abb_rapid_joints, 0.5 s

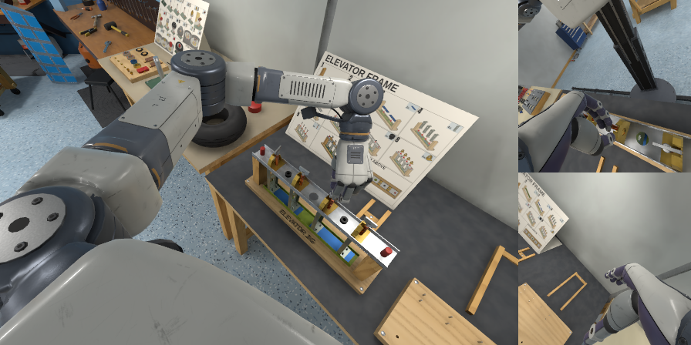R joints 117 89 -67 107 -86 102 -161, 393 -469 556, 0 0 -100, 100 0 0, 96, tips 15 -12 123, 21 106 124, 4 106 125, -13 107 122, -28 104 102. L joints 84 26 -94 83 123 -85 -95, 475 60 229, 1 0 -100, 86 52 0, 11, tips 15 -29 124, 23 -54 122, 6 -57 122, -10 -40 64, -22 -39 56. Torso joints 855. Base. Camera 114 43 699, 51 34 -79, 56 -83 0
T_ROB_R: MoveAbsJ [117.3,89.0,-67.4,107.1,-86.3,102.5,-161.5], vmax, fine, tool0;
T_ROB_R: g_MoveTo 96.0;
T_ROB_R: Set_thumb [15.0,-12.0,123.1];
T_ROB_R: Set_index [21.1,105.7,124.2];
T_ROB_R: Set_middle [4.0,106.3,125.3];
T_ROB_R: Set_ring [-12.5,106.7,121.6];
T_ROB_R: Set_little [-28.1,104.4,102.2];
T_ROB_L: MoveAbsJ [84.5,26.3,-93.7,83.4,122.5,-85.3,-95.4], vmax, fine, tool0;
T_ROB_L: g_MoveTo 10.9;
T_ROB_L: Set_thumb [15.1,-29.4,124.3];
T_ROB_L: Set_index [22.6,-53.6,121.9];
T_ROB_L: Set_middle [5.8,-57.0,122.2];
T_ROB_L: Set_ring [-9.6,-40.3,64.4];
T_ROB_L: Set_little [-22.0,-39.4,56.1];
Set_torso [855.2];
Set_base [0.0,0.0,0.0];

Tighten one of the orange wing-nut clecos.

T_ROB_R: MoveAbsJ [117.4,88.8,-67.3,107.2,-86.3,102.6,-161.2], vmax, fine, tool0;
T_ROB_L: MoveAbsJ [84.2,26.1,-93.8,83.5,122.7,-85.3,-95.7], vmax, fine, tool0;
T_ROB_L: g_MoveTo 28.1;
T_ROB_L: Set_thumb [15.4,-28.0,124.5];
T_ROB_L: Set_index [23.6,-69.1,125.9];
T_ROB_L: Set_middle [6.6,-68.7,126.0];
T_ROB_L: Set_ring [-9.7,-40.4,65.6];
T_ROB_L: Set_little [-20.8,-39.5,59.5];
